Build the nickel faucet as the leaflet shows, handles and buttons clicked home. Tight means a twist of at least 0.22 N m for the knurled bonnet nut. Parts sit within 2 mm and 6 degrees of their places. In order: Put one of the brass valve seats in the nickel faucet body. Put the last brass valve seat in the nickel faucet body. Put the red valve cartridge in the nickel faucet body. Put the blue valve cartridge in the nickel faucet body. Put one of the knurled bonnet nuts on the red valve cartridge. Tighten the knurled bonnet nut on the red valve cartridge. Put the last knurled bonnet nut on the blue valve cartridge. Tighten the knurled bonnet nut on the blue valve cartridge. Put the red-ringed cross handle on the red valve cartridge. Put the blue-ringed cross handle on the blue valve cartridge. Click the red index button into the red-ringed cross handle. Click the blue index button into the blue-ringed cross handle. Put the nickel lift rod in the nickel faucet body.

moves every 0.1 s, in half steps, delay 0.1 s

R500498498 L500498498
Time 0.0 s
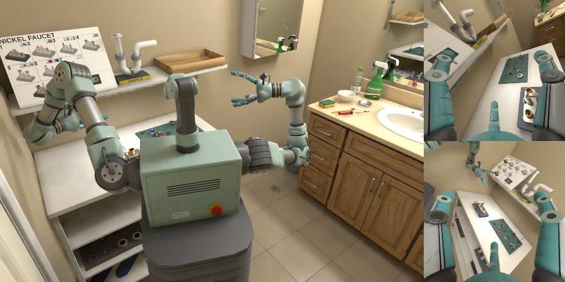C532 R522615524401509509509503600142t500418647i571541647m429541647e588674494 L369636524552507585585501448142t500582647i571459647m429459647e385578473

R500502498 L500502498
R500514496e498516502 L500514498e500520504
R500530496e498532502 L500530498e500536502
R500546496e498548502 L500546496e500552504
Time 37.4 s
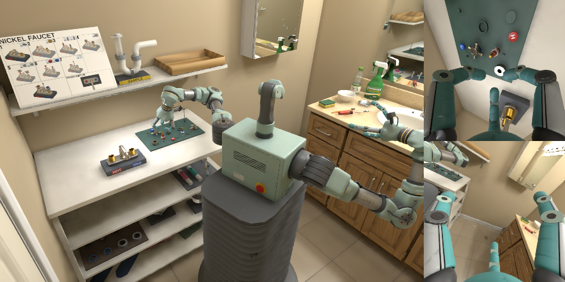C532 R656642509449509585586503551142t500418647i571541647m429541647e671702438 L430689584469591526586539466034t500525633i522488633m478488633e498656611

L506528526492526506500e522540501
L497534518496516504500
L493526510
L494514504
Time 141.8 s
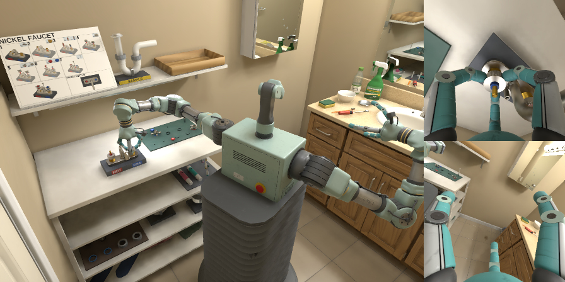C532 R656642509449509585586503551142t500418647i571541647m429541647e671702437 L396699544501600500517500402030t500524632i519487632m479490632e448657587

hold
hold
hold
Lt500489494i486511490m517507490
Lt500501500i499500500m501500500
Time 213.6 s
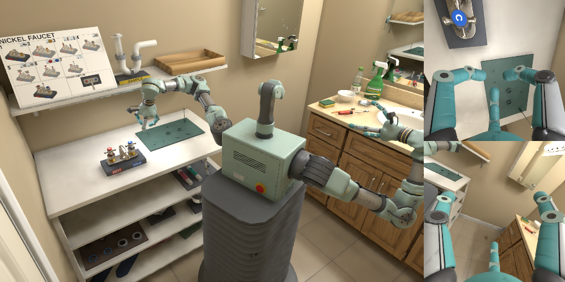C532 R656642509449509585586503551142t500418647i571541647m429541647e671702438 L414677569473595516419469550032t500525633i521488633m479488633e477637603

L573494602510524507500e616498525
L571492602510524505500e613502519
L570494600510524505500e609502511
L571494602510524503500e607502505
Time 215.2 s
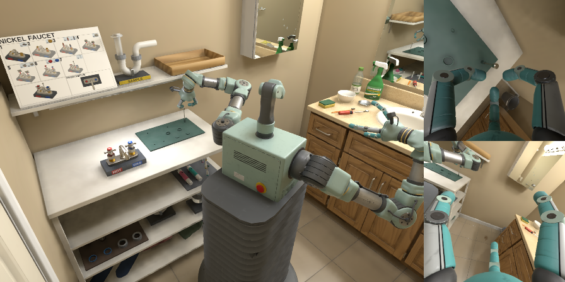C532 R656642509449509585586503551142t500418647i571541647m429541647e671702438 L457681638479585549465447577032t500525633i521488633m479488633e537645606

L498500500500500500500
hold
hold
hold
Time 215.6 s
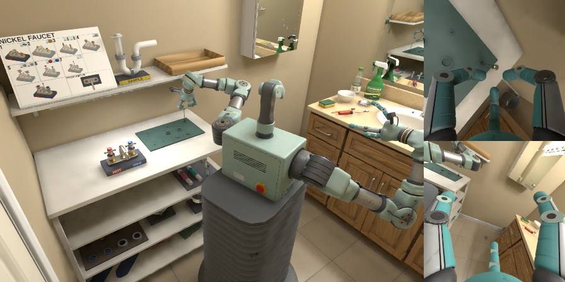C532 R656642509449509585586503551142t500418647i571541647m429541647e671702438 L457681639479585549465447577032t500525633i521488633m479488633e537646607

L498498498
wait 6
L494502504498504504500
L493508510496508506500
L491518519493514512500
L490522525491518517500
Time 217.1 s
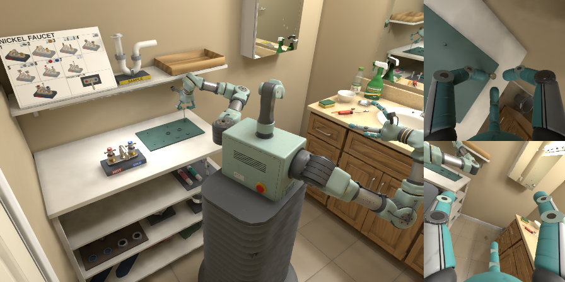C532 R656642509449509585586503551142t500418647i571541647m429541647e671702438 L455687644474585546484450585032t500525633i521488633m479488633e536656608

L496520502493514512500
L496516500497510508500
L498510500
hold
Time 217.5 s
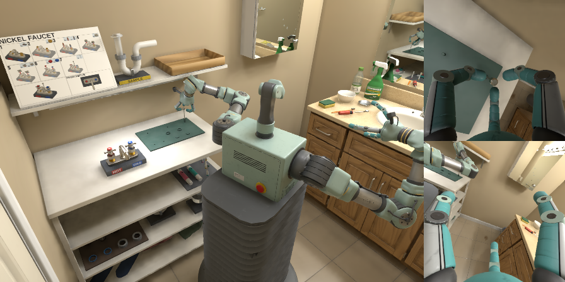C532 R656642509449509585586503551142t500418647i571541647m429541647e671702438 L454691645471585544498454589032t500525633i521488633m479488633e536662608

L498500498e498512500
Le498510500
hold
hold
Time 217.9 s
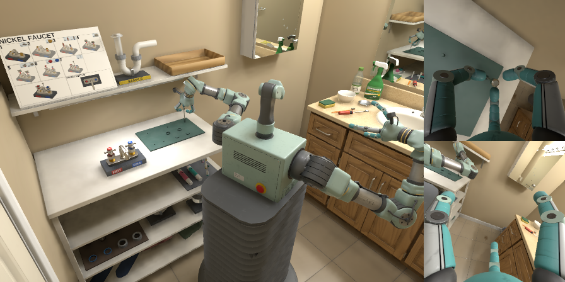C532 R656642509449509585586503551142t500418647i571541647m429541647e671702438 L454692645471585544499454589032t500525633i521488633m479488633e535664608

hold
hold
Lt500494500i496503500m505503500
hold
Lt500495500i496502500m505503500
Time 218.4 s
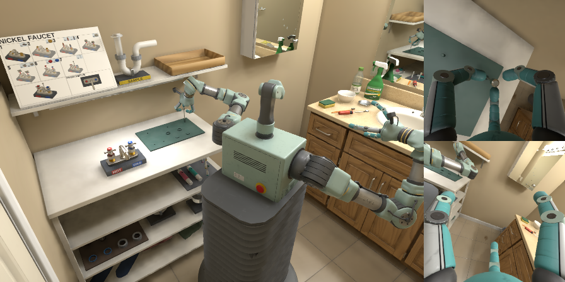C532 R656642509449509585586503551142t500418647i571541647m429541647e671702438 L454692645471585544499454589030t500523633i520488633m480489633e535664608

Lt500496500i495502500m505503500
Lt500497500i495502500m505503500
Lt500496500i495503500m505503500
Lt500496500i496503500m505503500
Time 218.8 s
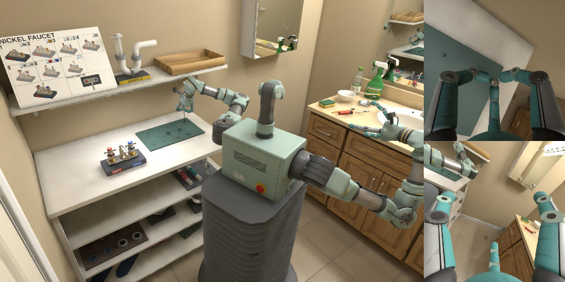C532 R656642509449509585586503551142t500418647i571541647m429541647e671702438 L454692645471585544499454589017t500517633i514491633m487492633e535664608

Lt500496500i498501500
Lt500498498i496502497m504502496
Lt500496495i492505493m508505492
Lt500493494i489507491m511506490
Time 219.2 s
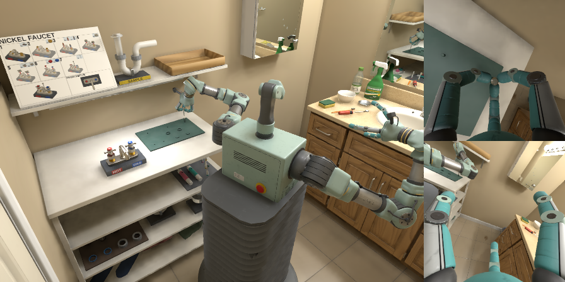C532 R656642509449509585586503551142t500418647i571541647m429541647e671702438 L454692645471585544499454589011t500514633i512493633m490494633e535664608

Lm510505492
L500486500i490505494m509505494
L500466498500500502500t500494496
L502454496506500504500
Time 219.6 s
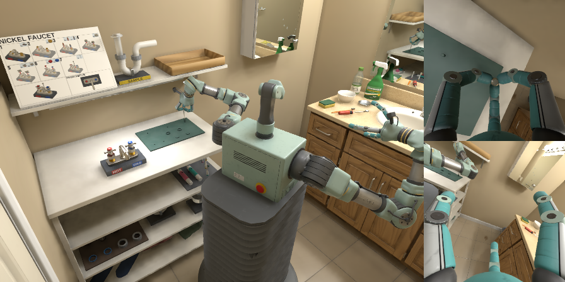C532 R656642509449509585586503551142t500418647i571541647m429541647e671702438 L454692645471585544499454589009t500514631i512494631m490495631e535664608

L503456490516496505500
L509474483526494506500
L513498479537492510500
L517518477541490509500e553560477
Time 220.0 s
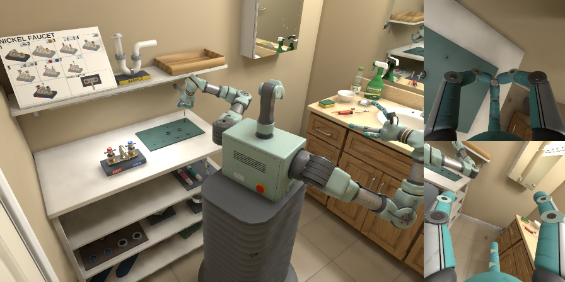C532 R656642509449509585586503551142t500418647i571541647m429541647e671702438 L455684644467578553499444583009t500513631i511494632m490495632e538661607

L514526475543488507500
L512518475532486496500
L507502478517486481500
L501484486498486470500
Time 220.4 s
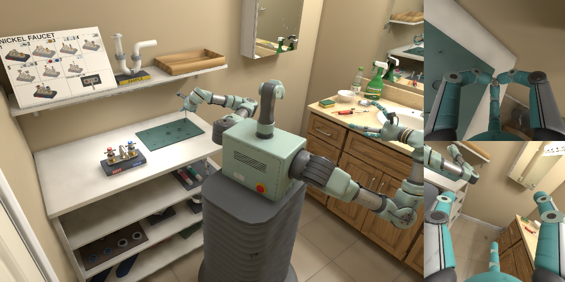C532 R657642509449509585586503551142t500418647i571541647m429541647e671702438 L458688640461564566494426567009t500513631i511494632m490495632e547670603

L496474492484488465500
L494466498476490465500e463418514
L494462496472492466500e459414511
L487454479476490469500e456416507
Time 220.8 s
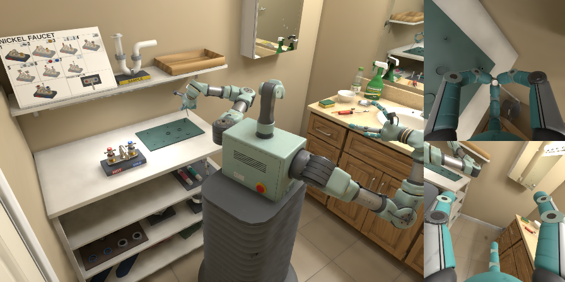C532 R656642509449509585586503551142t500418647i571541647m429541647e671702438 L458684639471577557474436572009t500513631i511494632m490495632e543656605

L475448449482486475500
L457448423489480483500t500495497i490506493m510503494
L438462408491476489500
L424476401492476493500e428468509
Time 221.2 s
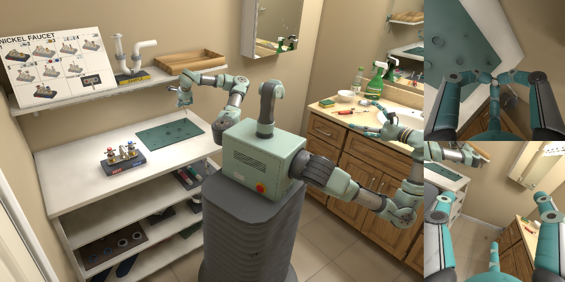C532 R656642509449509585586503551142t500418647i571541647m429541647e671702438 L453676629478586546458449575009t500513631i511494632m490495632e534640606

L418482401490478497500e421484511
L418484401490480499500e421492511
L420484401488480501500e418494507
L420482401488480503500e414496503
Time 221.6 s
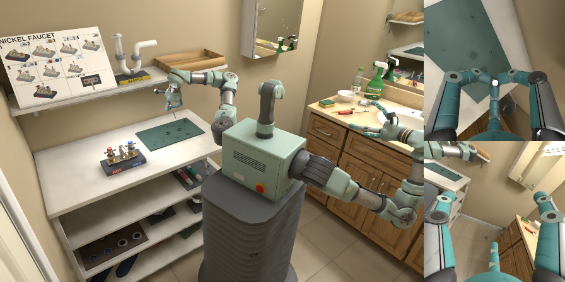C532 R656642509449509585586503551142t500418647i571541647m429541647e671702438 L438672610475589538446455571009t500513631i512494632m490495632e520635608

L419482399488480503500e412496500
L417482399488482503500e410496496
L419482399488482501500e405496490
L420482401488482501500e403498484
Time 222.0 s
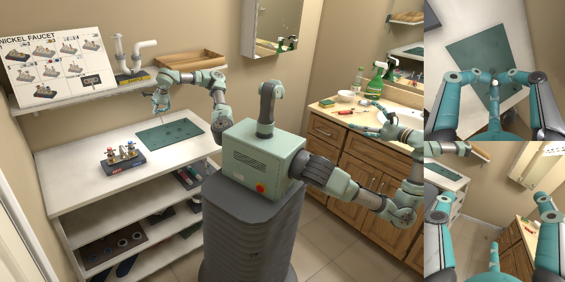C532 R656642509449509585586503551142t500418647i571541647m429541647e671702438 L423670592469591527438459567009t500513631i512494632m490495632e502634608

L420482401490480501500e400498478
L417482399490480501500e400498472
L417482399490480501500e400500466
L419482399490482499500e399500458
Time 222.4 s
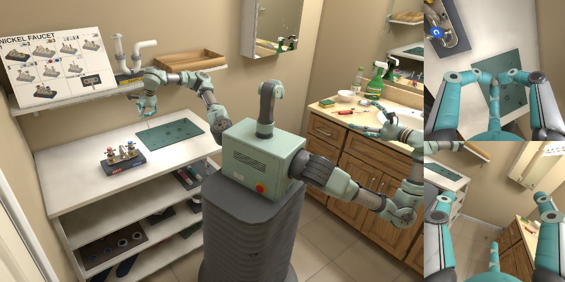C532 R656642509449509585586503551142t500418647i571541647m429541647e671702438 L408666573467593517430464562009t500513631i512494632m490495632e483632603

L420480401490480497500e399498450
L422478403492480495500i489505492e402500446
L424476409492478493500
L435478420491480491500
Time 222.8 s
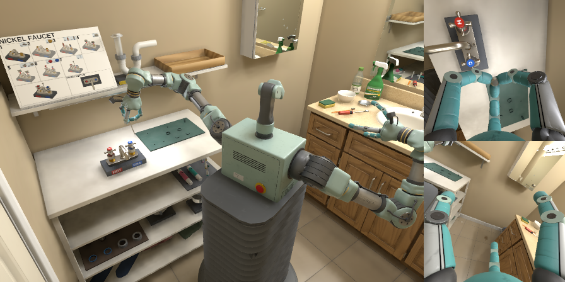C532 R656642509449509585586503551142t500418647i571541647m429541647e671702438 L394663555468595507422469555009t500513631i511494632m490495632e464632594

L446480435493480490500
L461488452495484490500
L474496466496488492500
L483506477498492496500
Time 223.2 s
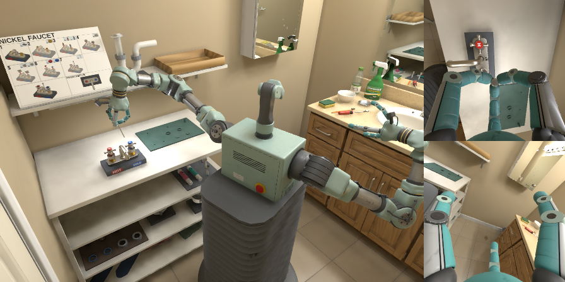C532 R656642509449509585586503551142t500418647i571541647m429541647e671702438 L384661544475597501414477546009t500513631i511494631m490495632e451629584

L489510485498494498500
L493510490
L498508494
hold
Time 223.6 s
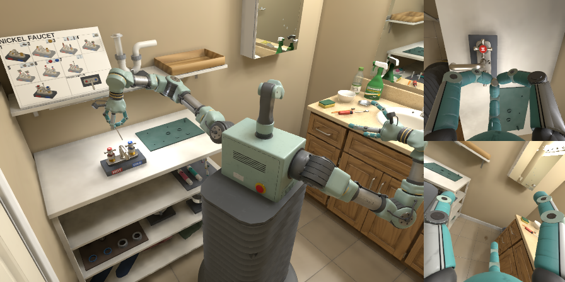C532 R656642509449509585586503551142t500418647i571541647m429541647e671702438 L383663541476597498412479544009t500513631i511494631m490495632e448630581

L500502496
L500502498
hold
hold
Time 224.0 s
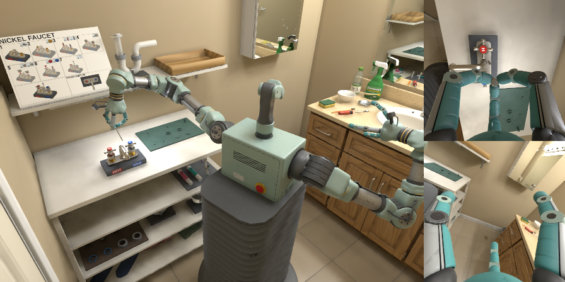C532 R656642509449509585586503551142t500418647i571541647m429541647e671702438 L383663541476597498412479544009t500513631i511494631m490495632e448631581

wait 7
L500502498500500506500
L500506498501500514500
L500514498502500524500e512546529
L500522498502500528500
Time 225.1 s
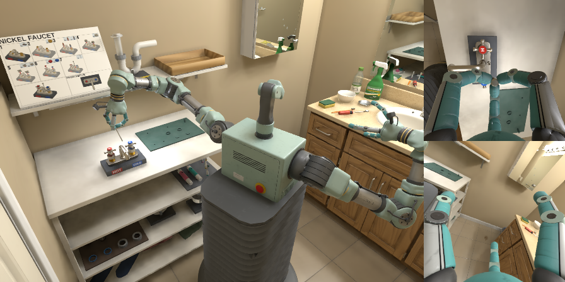C532 R656642509449509585586503551142t500418647i571541647m429541647e671702438 L383664541474597498413477544009t500513631i511494631m490495632e449633583

L500538496501500520500
L500548496501500510500
L500550496
L500542496
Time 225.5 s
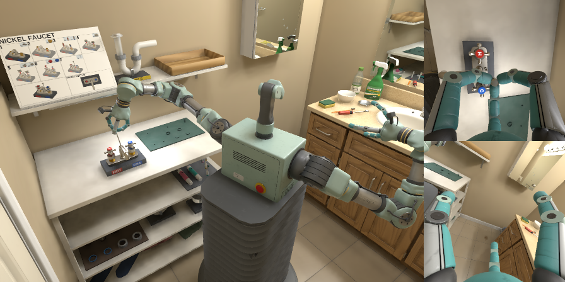C532 R656642509449509585586503551142t500418647i571541647m429541647e671702438 L382671541460592499417464544009t500513631i511494631m490495632e451641588

L500530498
L500524498
L500522498t500496498i489506491
L500522498
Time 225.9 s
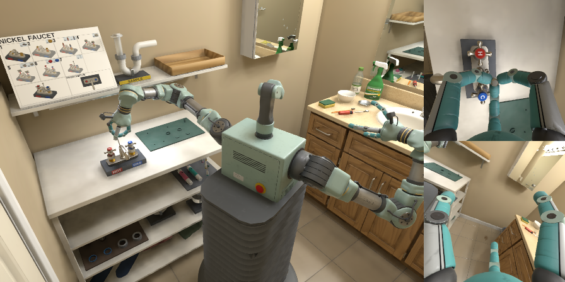C532 R656642509449509585586503551142t500418647i571541647m429541647e671702438 L382677541460592499417464544009t500513631i511494631m490495632e453643589

L500514498
L500506498
hold
hold
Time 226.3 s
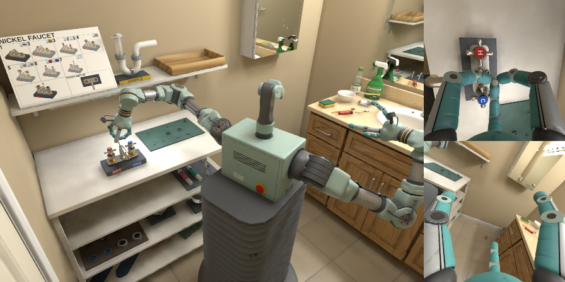C532 R656642509449509585586503551142t500418647i571541647m429541647e671702438 L382681541460592499417465544009t500514631i511494631m490495632e453643590

hold
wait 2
L496504500
L496508502
L496510502
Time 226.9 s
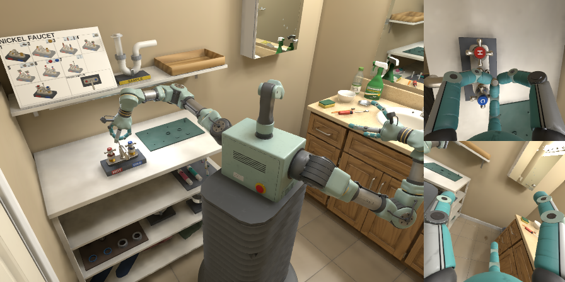C532 R656642509449509585586503551142t500418647i571541647m429541647e671702438 L382681541460592499417464544009t500514631i511494631m490495632e453643590

L498506500500500502500
hold
L500500496
hold
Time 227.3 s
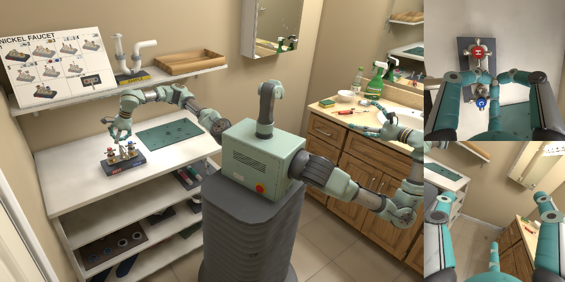C532 R656642509449509585586503551142t500418647i571541647m429541647e671702438 L382683542459591499418464544009t500514631i511494631m490495632e454643591

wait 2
Lt500496498i492504494m508502496
Lt500499499i497502498m503501498
Lt500501500i501500500m499500500
Lt500502500i501499500m498499500
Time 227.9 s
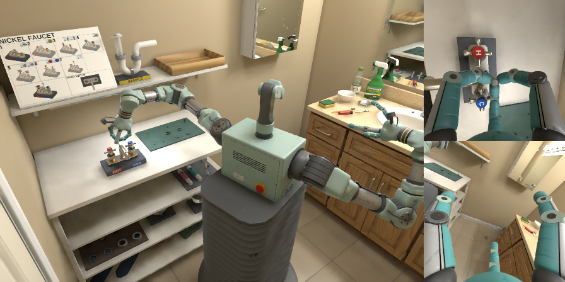C532 R656642509449509585586503551142t500418647i571541647m429541647e671702438 L382683542459591499418464544009t500514631i511494631m490495632e454644591

Lt500503500i502499500m497498500
Lt500504500i503498500m497498500
Lt500507500i506496500m492495500
hold
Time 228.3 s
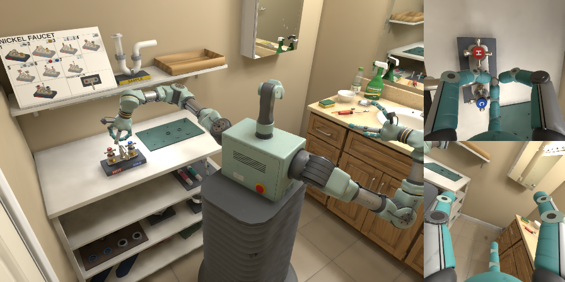C532 R656642509449509585586503551142t500418647i571541647m429541647e671702438 L382683542459591499418464544016t500518632i514492632m487493632e454644591

Lt500503501i504498501
hold
hold
hold
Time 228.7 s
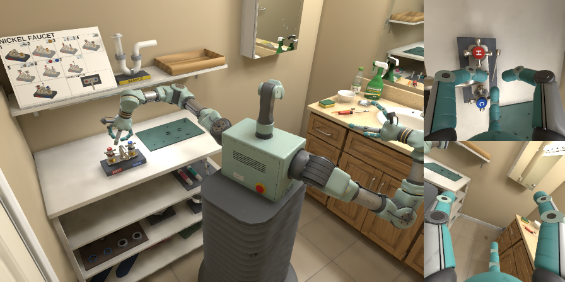C532 R656642509449509585586503551142t500418647i571541647m429541647e671702438 L382683542459591499418464544029t500523632i519489632m480489632e454644591

hold
hold
hold
hold
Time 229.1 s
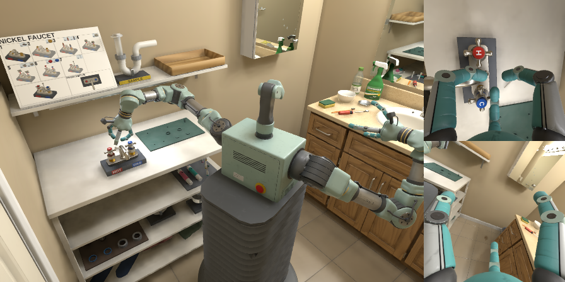C532 R656642509449509585586503551142t500418647i571541647m429541647e671702438 L382683542459591499418464544029t500523633i519489633m480489632e454644591

L502496498t500498500i498501500m501500501
L504496500t500494500i495502500m504502501
Lm504502500
Lt500496500i495503500m505502500
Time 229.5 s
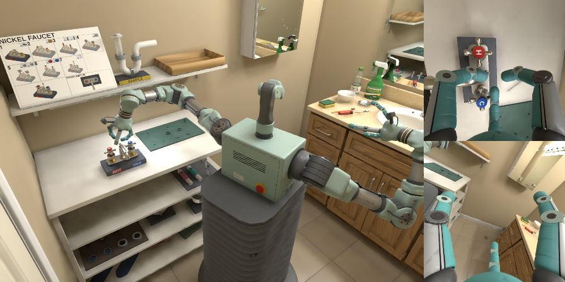C532 R656642509449509585586503551142t500418647i571541647m429541647e671702438 L382683542459591499418464544026t500520633i518490633m481489633e454643591

Lt500496500i496503500m505502500
Li496503500m505503500
Lt500496500i495503500m505503500
Lt500496500i495503500m505503500
